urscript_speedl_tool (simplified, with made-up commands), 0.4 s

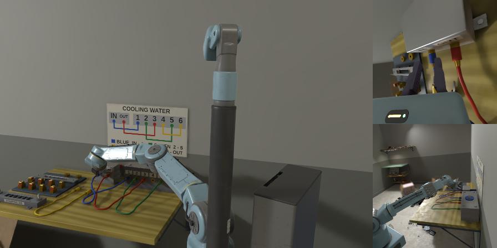R -431 560 1495, -20 68 71, 84 49 -23, 26. Base. Camera 636, 0 20 98, 100 -2 0

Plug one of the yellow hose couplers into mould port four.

speedl(in_tool([-0.153, 0.005, -0.133, -0.69, 0.05, -0.39]), a=5)
rq_move(162)
set_base([0.000, 0.000, 0.000])
